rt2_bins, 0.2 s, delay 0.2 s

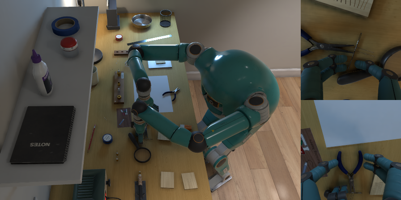R 470 -144 20, -4 3 -100, -87 49 5, 57, tips 0 -38 136, 12 36 137, -12 37 137. L 563 -45 -1, 1 -1 -100, 41 91 -1, 16, tips 0 17 129, 12 -16 130, -12 -16 131. Base. Camera 1008 780 1294, -36 -58 -73, -86 51 1

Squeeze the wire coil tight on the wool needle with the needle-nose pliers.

0 128 128 128 128 128 128 140 128 128 128 128 128 128 128 128 128 129 130 127 128 128 128 243 128 126 128 128 130 128 128 130 128 128 128 128
